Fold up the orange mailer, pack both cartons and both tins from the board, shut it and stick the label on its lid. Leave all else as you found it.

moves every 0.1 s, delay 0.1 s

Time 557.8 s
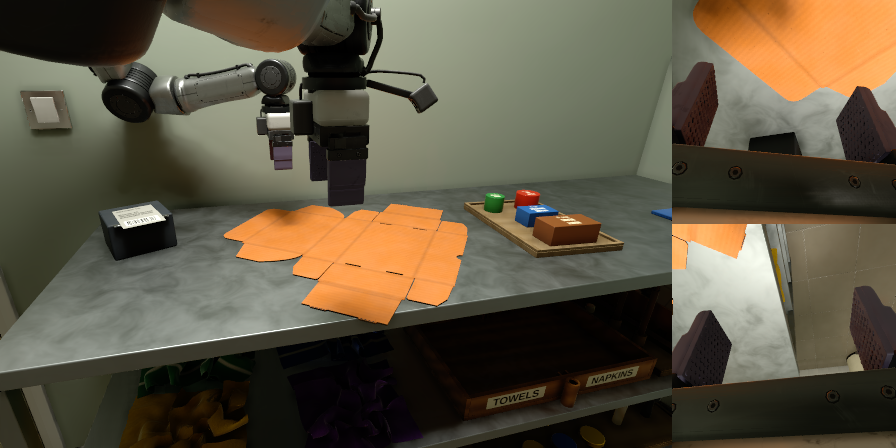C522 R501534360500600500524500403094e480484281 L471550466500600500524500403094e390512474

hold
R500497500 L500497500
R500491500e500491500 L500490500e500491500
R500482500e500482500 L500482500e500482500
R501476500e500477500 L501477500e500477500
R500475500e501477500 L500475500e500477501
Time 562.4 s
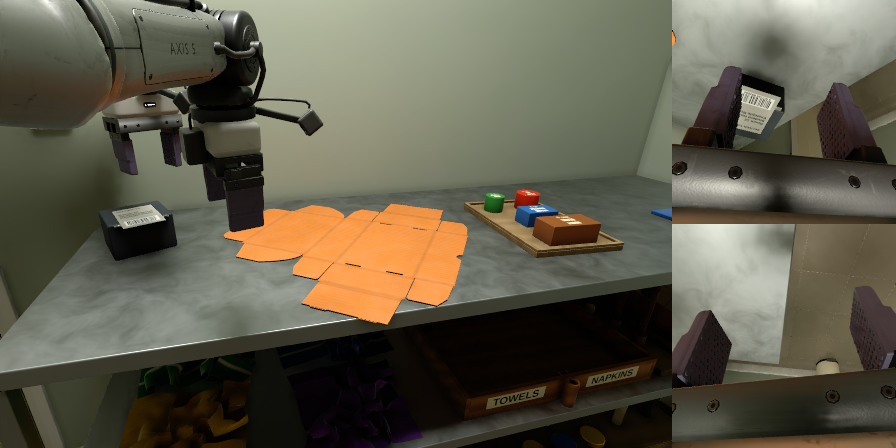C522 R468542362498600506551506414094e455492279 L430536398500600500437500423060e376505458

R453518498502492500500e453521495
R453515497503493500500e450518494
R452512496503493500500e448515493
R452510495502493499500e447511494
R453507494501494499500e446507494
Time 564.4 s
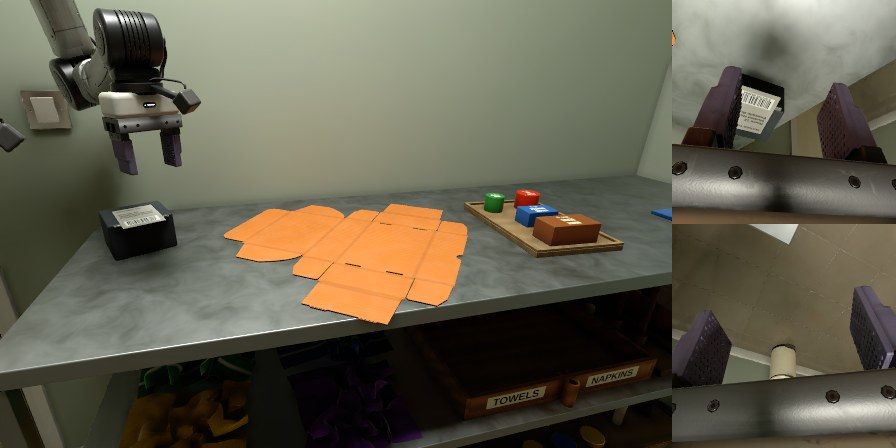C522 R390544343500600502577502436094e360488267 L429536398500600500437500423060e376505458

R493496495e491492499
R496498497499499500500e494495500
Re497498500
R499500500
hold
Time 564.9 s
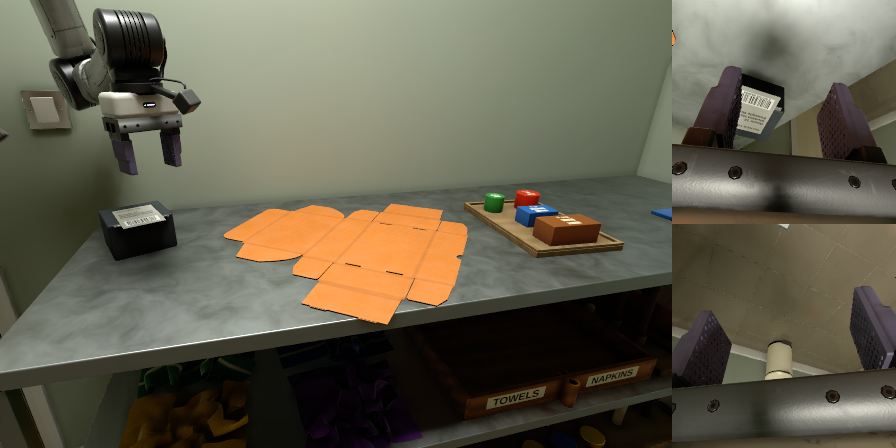C522 R388543341500600500578500437094e355484267 L429536398500600500437500423060e376505458

hold
hold
B500500498
B502500494
B503500488
B505500482
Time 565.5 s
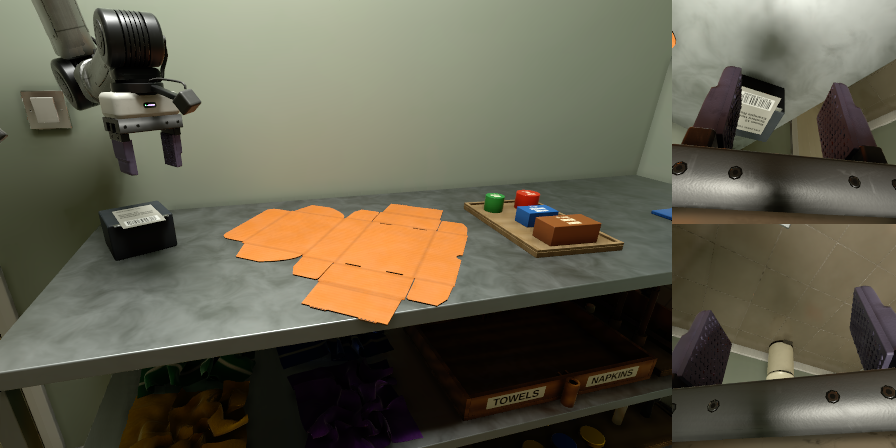C522 R387543341500600500577500436094e354484267 L430536398500600500436500423060e377505458

B507500475
B509500470
B510501464
B512501458
B514501453
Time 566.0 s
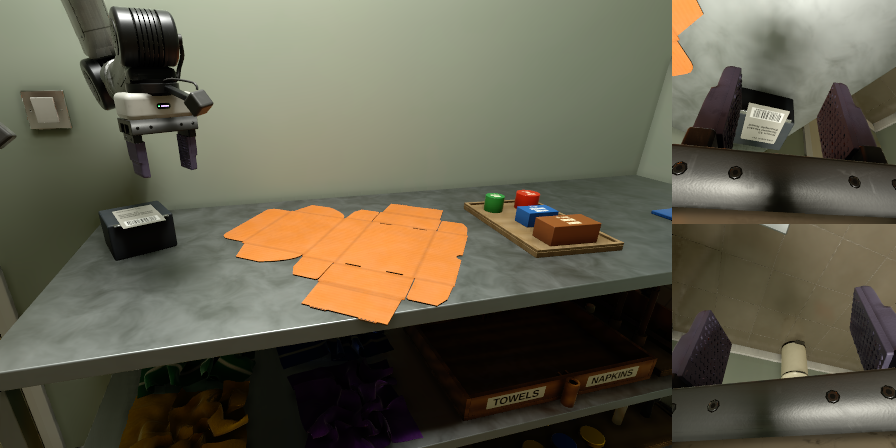C522 R389543342500600500569500428094e349484272 L438536393500600500428500431060e390505459

B516502448
B518504443
B520505439
B522506435
B524507430
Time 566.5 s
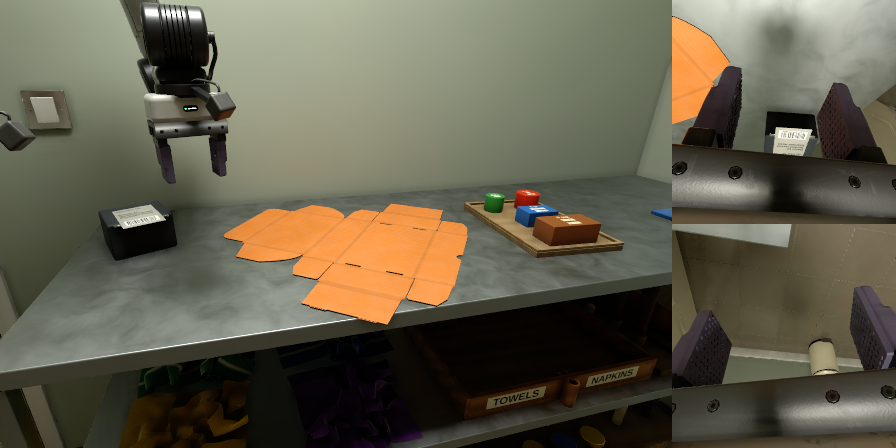C522 R394543344500600500553500415094e340484283 L452536385500600500415500448060e418505459

B525509427
B526512424
B527514422
B528516420
B528519417
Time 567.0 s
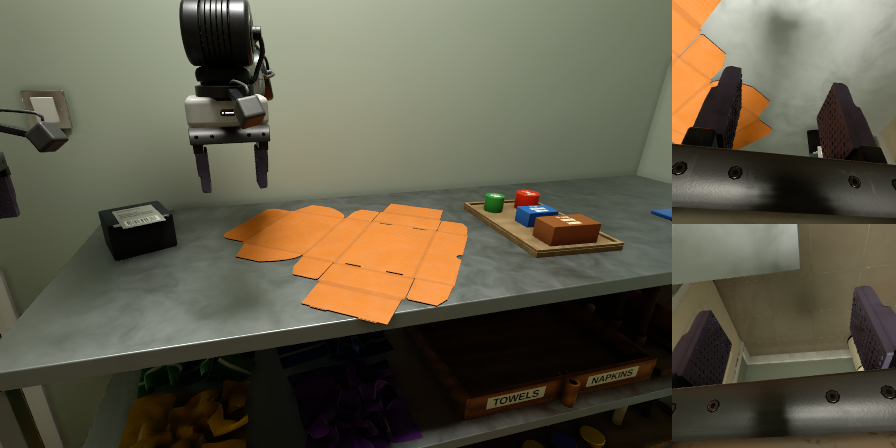C522 R403543350500600500527500404094e333484305 L470536372500600500404500474060e457505453

B527521415
B526523415
B525525415
B524526415
B522528415
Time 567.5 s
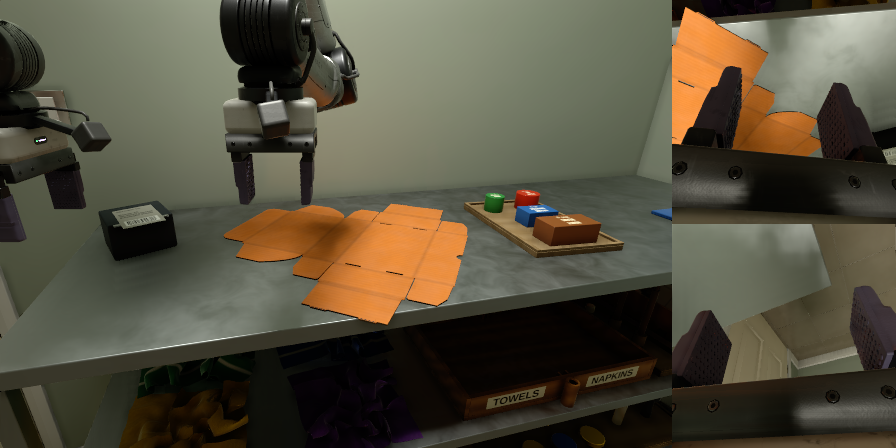C522 R415543358500600501495501400094e335484337 L486536358500600500400500505060e498505438

B519529416
B517529416
B515529418
B513529421
B510528423
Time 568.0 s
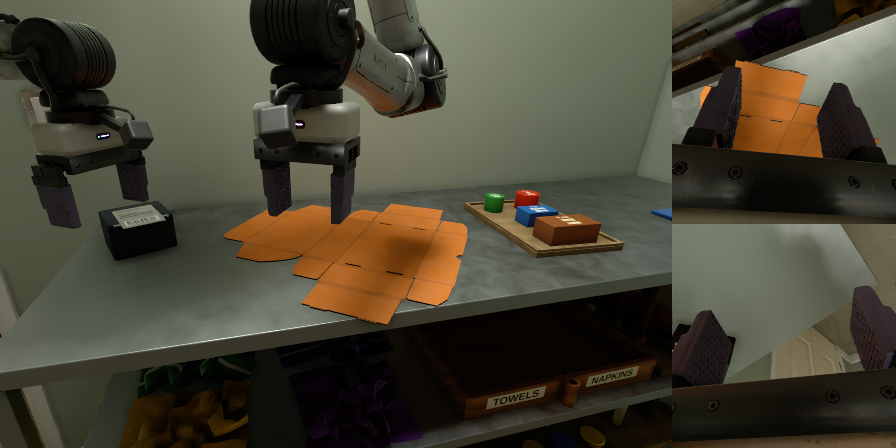C522 R428543368500600500464500407094e346484372 L495536345500600500407500536060e533505417

B507527426
B506525429
B505523433
B502522437
B501520441
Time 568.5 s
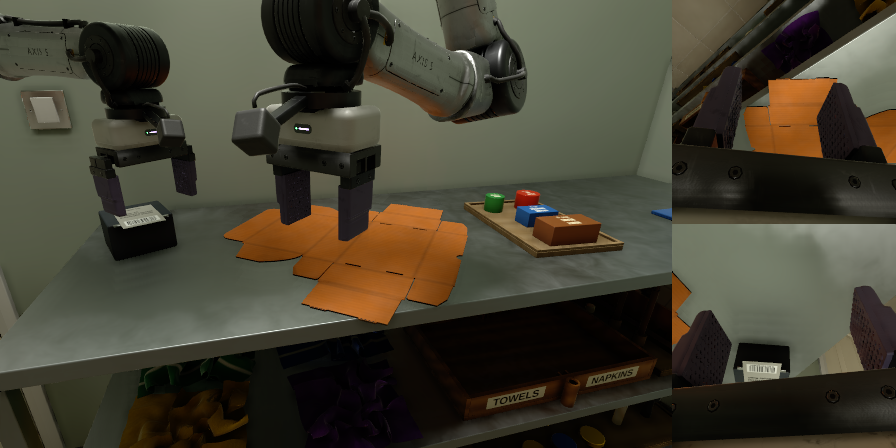C522 R440543377500600500440500420094e362484403 L499536337500600500420500560060e554505396

B501517446
B500515451
B499513457
B498511462
B499509467
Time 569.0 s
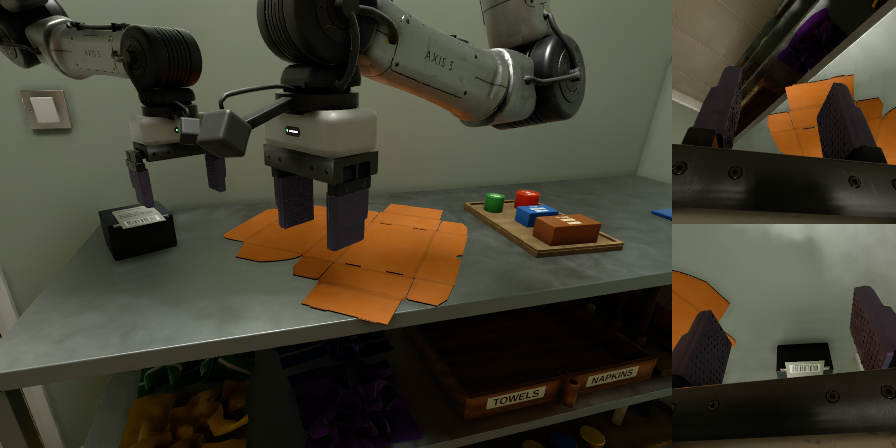C522 R447543384500600500426500432094e377484425 L498536334500600500432500574060e564505379

B499508473
B499506479
B499504485
B499502492
B500501497
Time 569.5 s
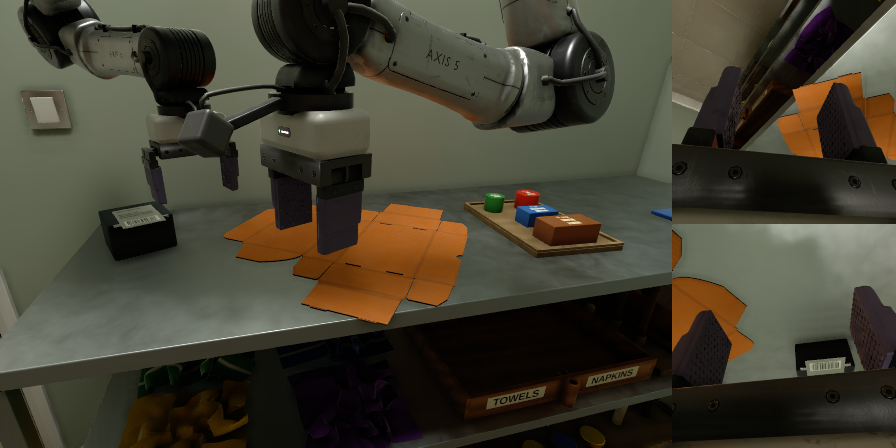C522 R450543386500600500421500439094e385484434 L497536332500600500439500579060e567505371

B500501496
B499502491
B499504484
B499506478
B498507472
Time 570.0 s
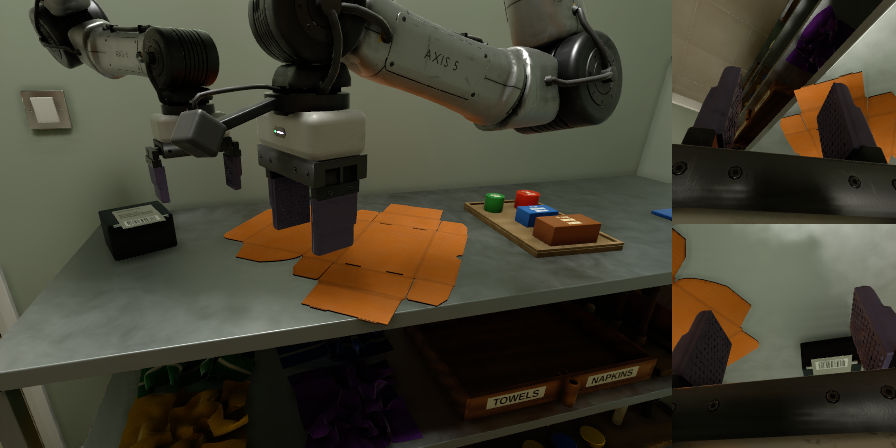C522 R452543387500600500419500442094e388484437 L496536332500600500442500581060e567505369

B498508466
B497510461
B496512456
B495514451
B493516445
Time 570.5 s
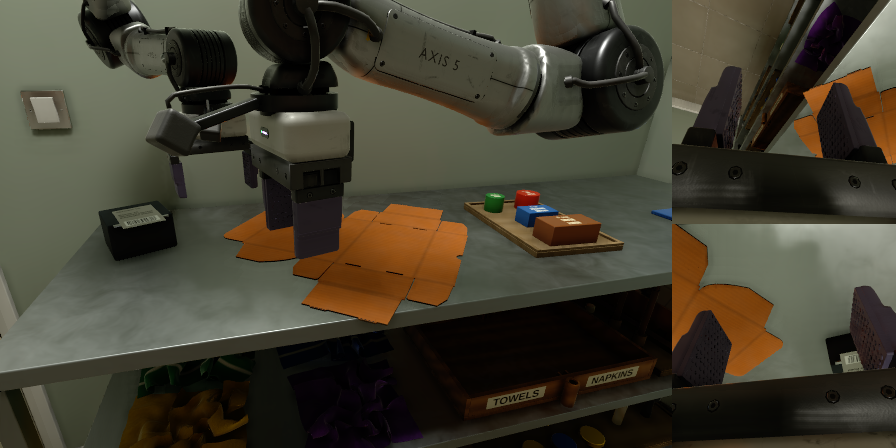C522 R458543392500600500411500454094e400484449 L493536331500600500454500589060e569505358

B492517441
B491519437
B489520433
B486521429
B484522426
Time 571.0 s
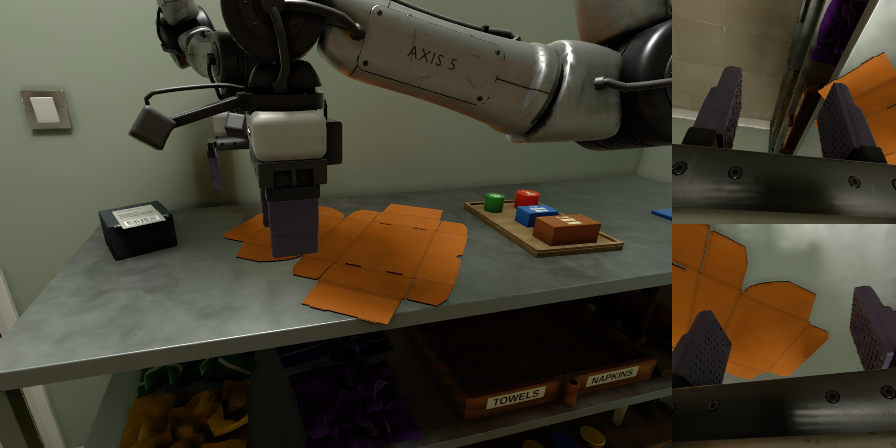C522 R470543400500600500403500476094e427484468 L490536332500600500476500597060e571505341

B482523423
B480523421
B477522418
B475522417
B473521416
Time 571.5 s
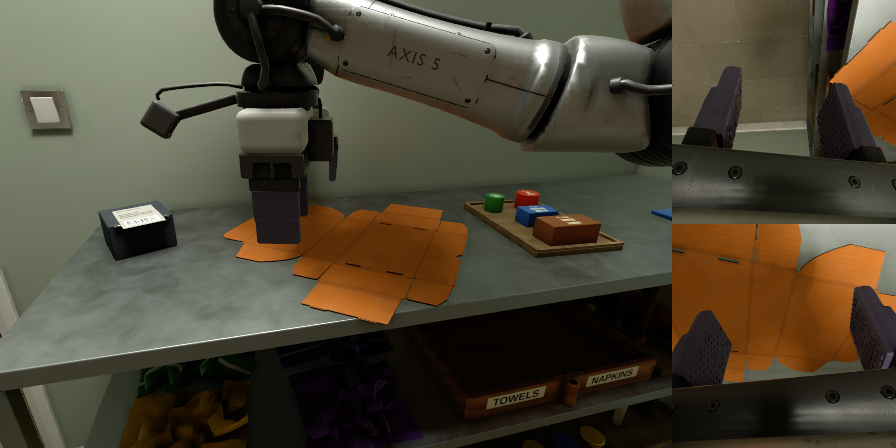C522 R490543410500600500400500506094e468484487 L489536339500600500506500600060e568505323

B471519415
B469518414
B469516414
B468514415
B468511416
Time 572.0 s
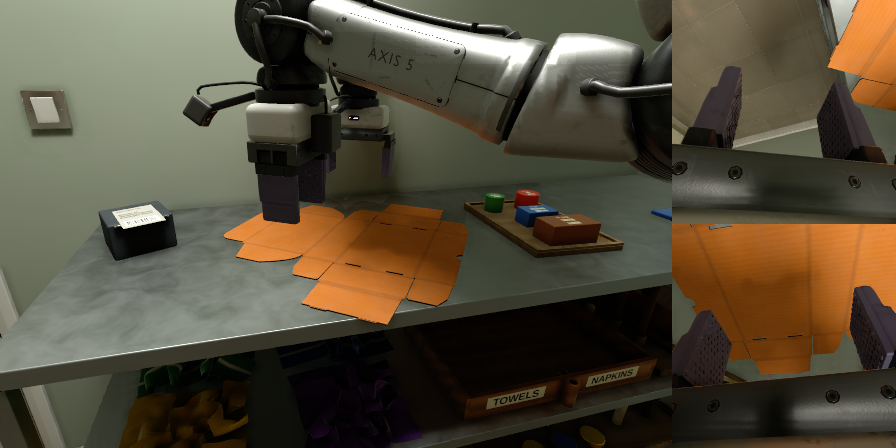C522 R514543418501600500407501537094e518484498 L491536351500600500537500593060e561505311

B468508417
B469506419
B469505421
B471503424
B473500427
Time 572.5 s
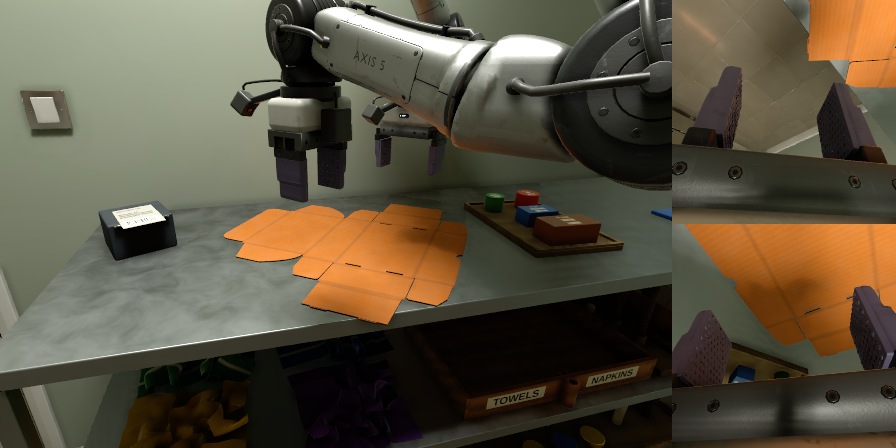C522 R538543425500600500423500564094e566484500 L495536368500600500564500577060e550505308

B475499431
B477498435
B479497438
B482497442
B484496447
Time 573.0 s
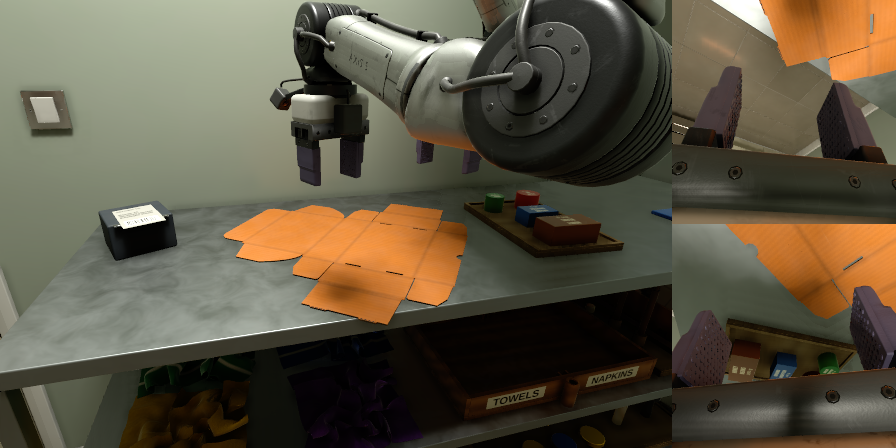C522 R556543429500600500441500581094e603484493 L501536384500600500581500559060e538505312

B486496452
B488496457
B490496463
B492497468
B493497474
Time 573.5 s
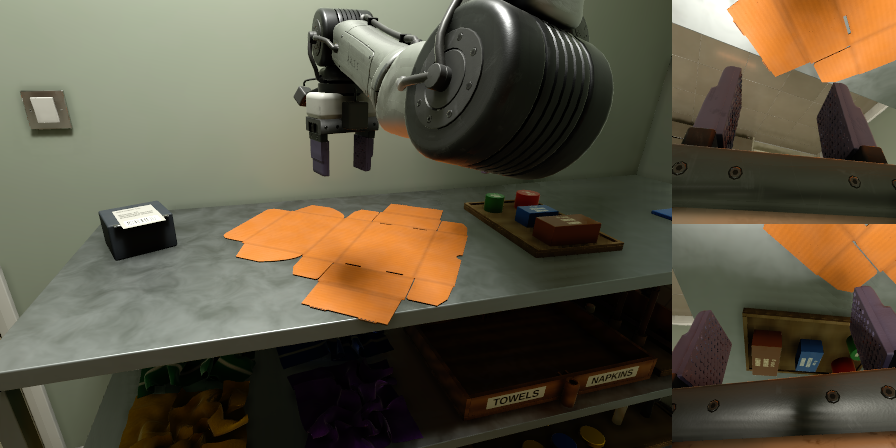C522 R566543430500600500455500589094e625484485 L505536395500600500589500545060e530505318

B495497480
B497498486
B498500492
hold
hold
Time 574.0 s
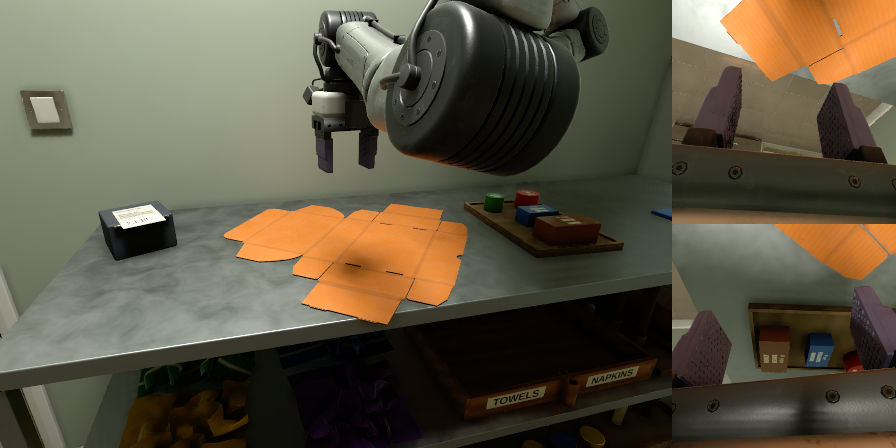C522 R570543430500600500461500592094e633484481 L506536399500600500592500539060e526505321

hold
hold
hold
hold
R498516487500490500484 L502518513500511500500
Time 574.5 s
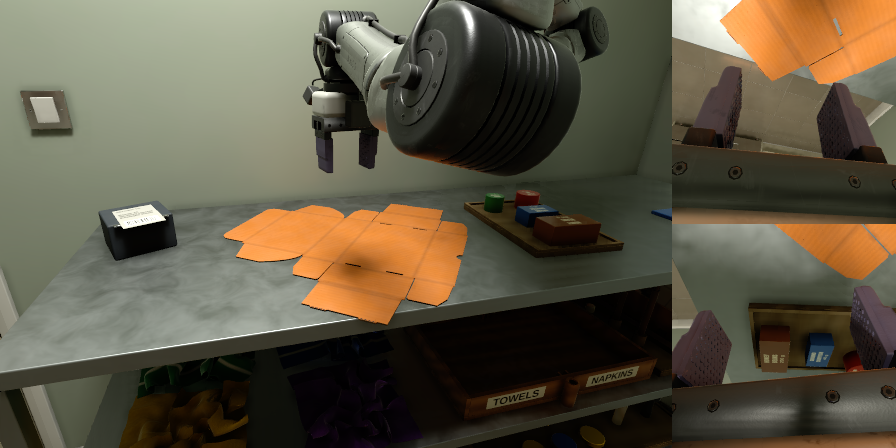C522 R570543430500600500460500592094e633484481 L506536399500600500592500539060e526505321

R496531473500479500468 L503537525500522500500
R494537468500475500500 L503544531500526500500
R494537468500475500460 L503543530500526500500
R495537468500475500460 L504543530501526500500
R495537468500475500460 L504543530501526500500
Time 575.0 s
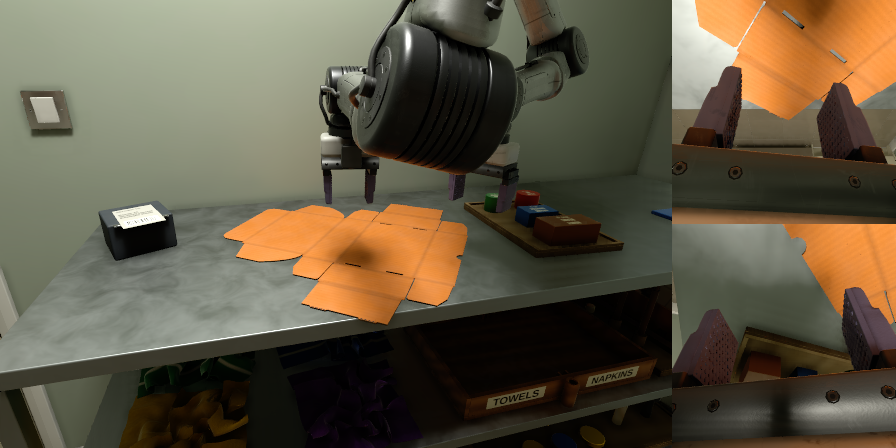C522 R568560416500600500429500570078e622494476 L508556412500600499600500500060e521506330

R496535471500475500460 L504542529501526500500
R496535476499477500465 L504541526501525500500
R497539483499485500500 L502544519500517500500
R497541489 L501545511500508500500
R499530495 L501532505
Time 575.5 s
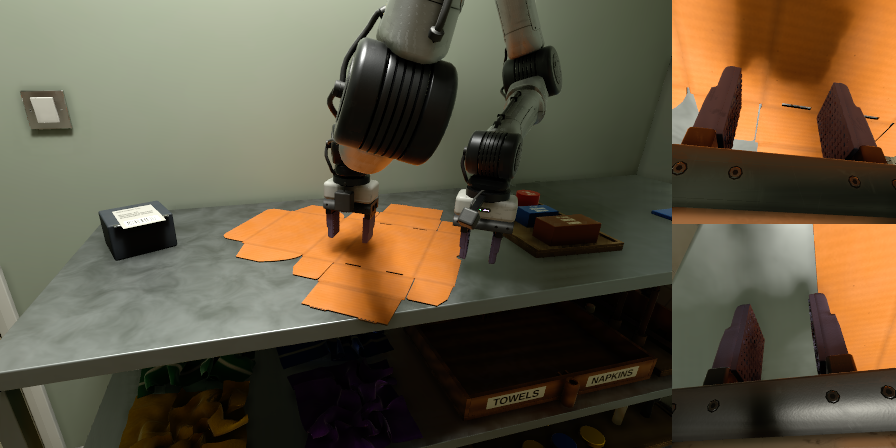C522 R566580403500600500408500540033e607503468 L509580425500600499592500461060e515508347

R500514498 L501516501
R500506500500500500500 L501508500
R500504500 L501507500
hold
R501501501
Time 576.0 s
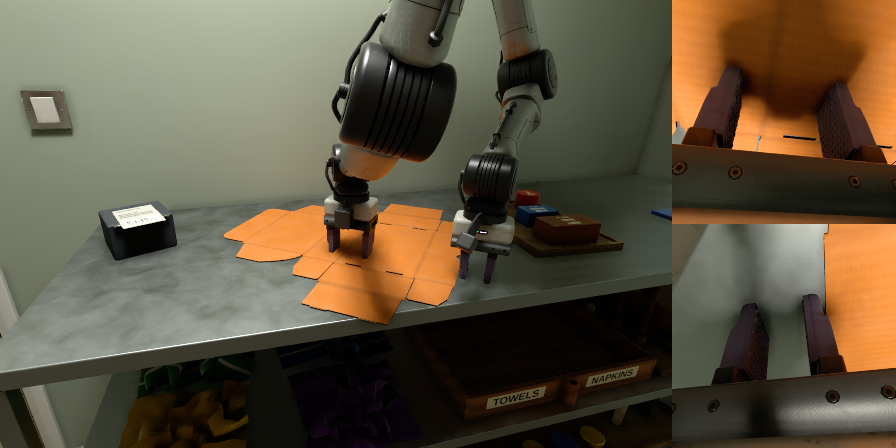C522 R565587402500600500408500540029e603505465 L510586426500600500592500460060e517508351

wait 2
R496500502 L500508500
R492500504
R491499504
R493499504
R493497504
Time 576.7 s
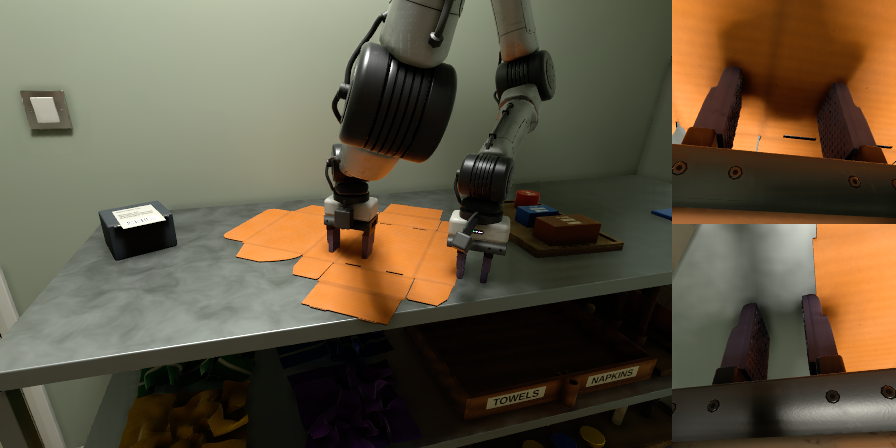C522 R564587402501600500408501540028e602505465 L510586426500600500592500460060e516508351

R493494504
R494490503
R494486503500500501500
R492483504
R490482505
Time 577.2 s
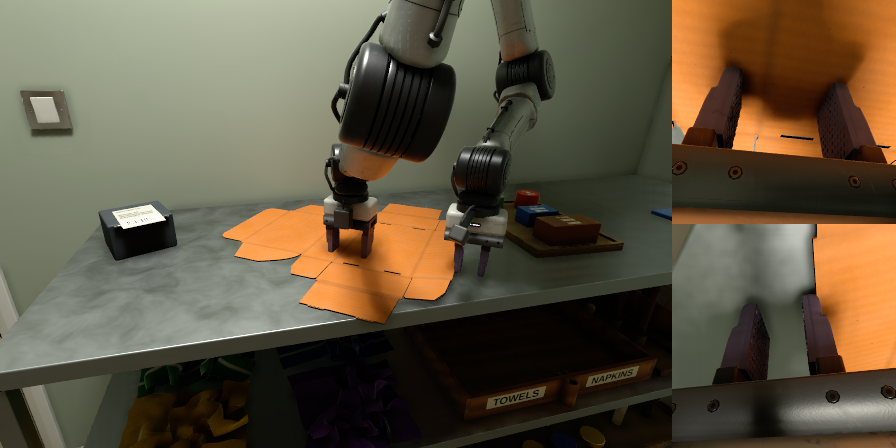C522 R562583403501600500408501539028e603505467 L509586427500600500592500460060e516508352

R488482506
R489484505
R500488500
R513495495
R519517493
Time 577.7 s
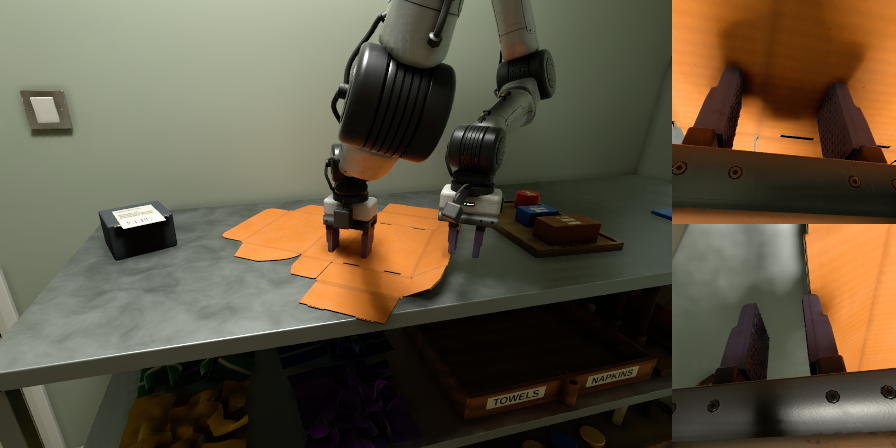C522 R560575404501600500408501540029e604504468 L509586427500600500592500460060e516508352

R513537496
R500531501
R491511504
R490495505
R493486504
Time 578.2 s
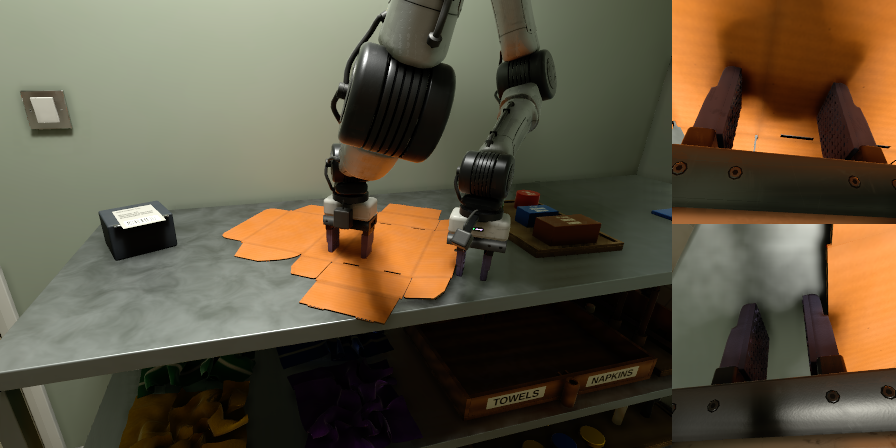C522 R563586403500600500408500540029e602505466 L509586427500600500592500460060e516508352

R491481505
R487479507e497501509
R481480510
R476482512
R471488514
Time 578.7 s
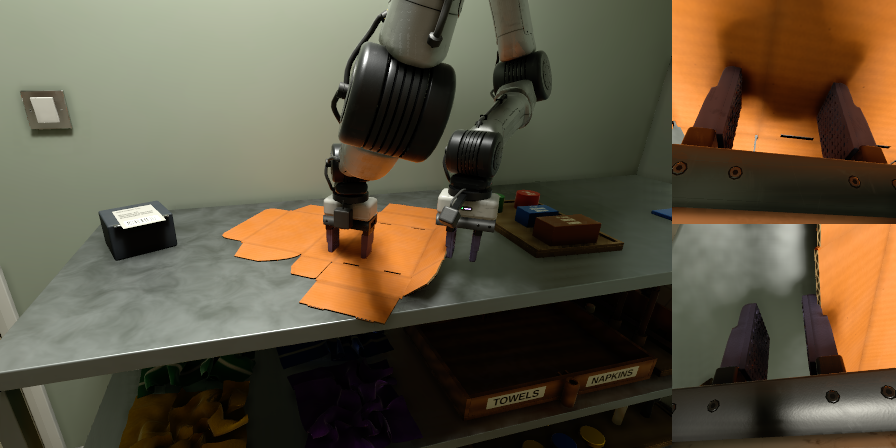C522 R558577405501600499408501539028e602505469 L509586427500600500592500460060e516508352

R468494515
R469503515
R472510513
R477514511
R481517509
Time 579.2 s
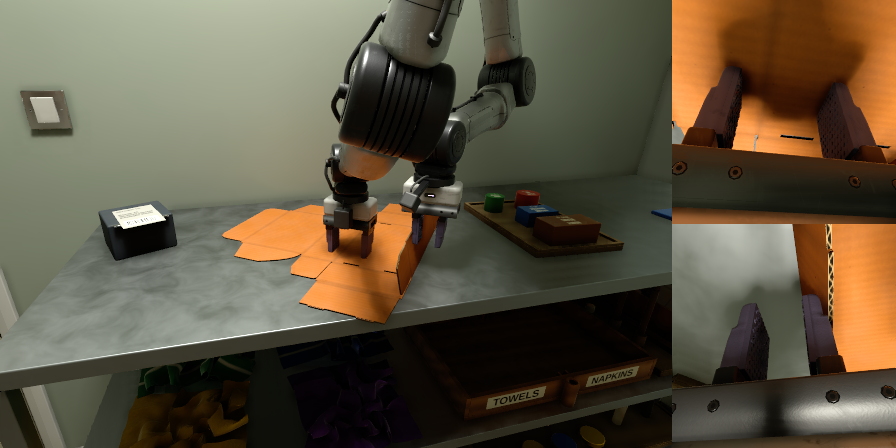C522 R543575411500600500408500539029e594508472 L509586427500600500592500460060e516508352

R487517507
R492516504
R494517504
R496516503
R503504500
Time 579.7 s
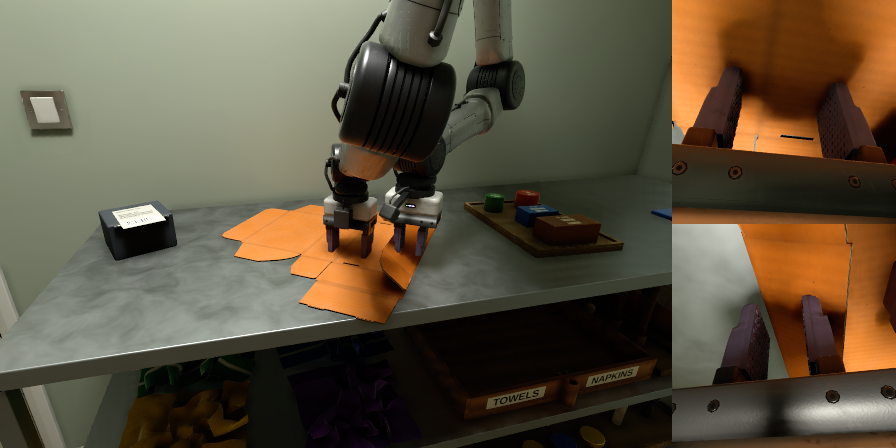C522 R537580414499600500408499540028e589509472 L509586427500600500592500460060e516508352

R511491497
R521483492
R531481492500500499491
R540491505500500499500
R544503523500501499484
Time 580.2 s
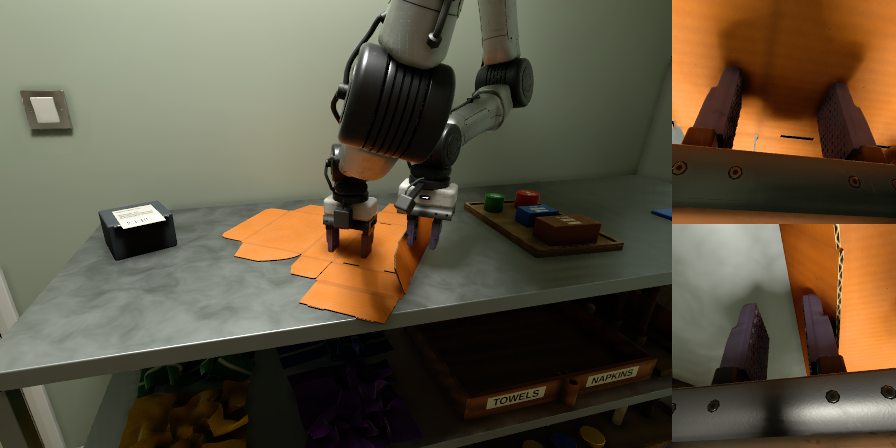C522 R544574411499600500408499540029e596507472 L509586427500600500592500460060e516509352

R540510538500508499500
R533510545499516500479
R527512552500521500500
R524515556501523499471 L502508498
R522511551500523499500
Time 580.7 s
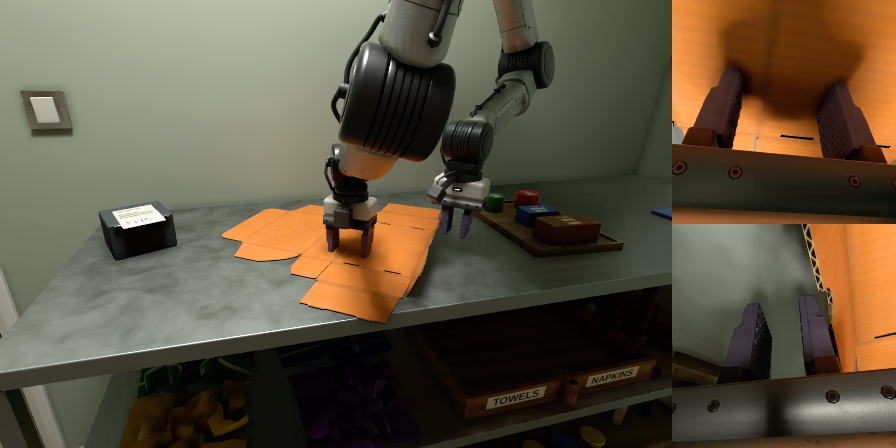C522 R563578430499600500418500557020e612498488 L509586427500600500592500461060e516508352

R522509548500521499500
R514506531501513500500
hold
R501500500500500500500
hold
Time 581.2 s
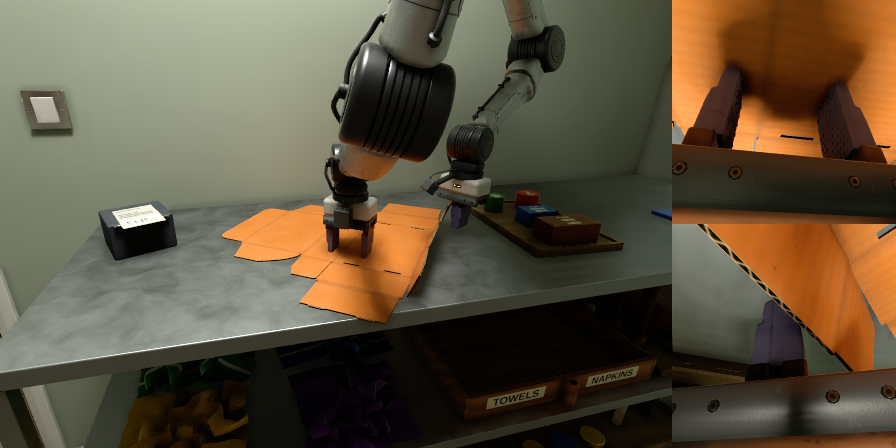C522 R572582449500600500437500578000e620490497 L509586427500600500592500461060e517508352

R500500500
hold
hold
R503501520500507500500
R505502539500513500500
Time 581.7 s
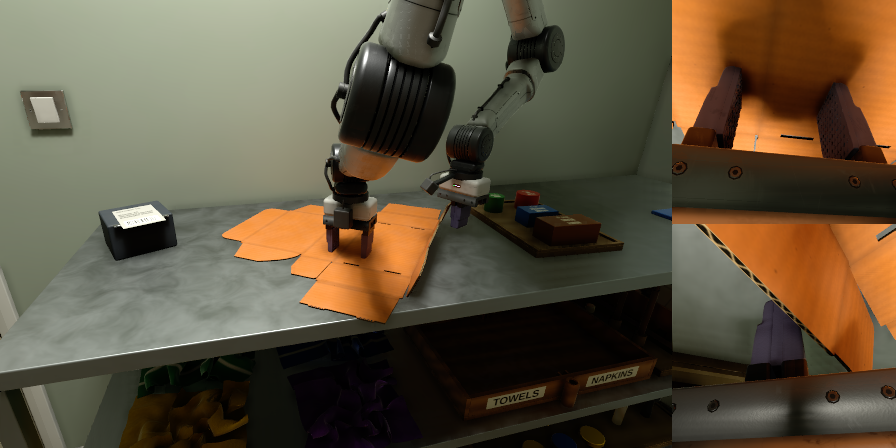C522 R571581449500600500437500578000e620490497 L509586427500600500592500461060e517508352

R502502543500515500500
R495501533500516500500
R483500523500516500500
R474500514500516500500
R467500507500516500500
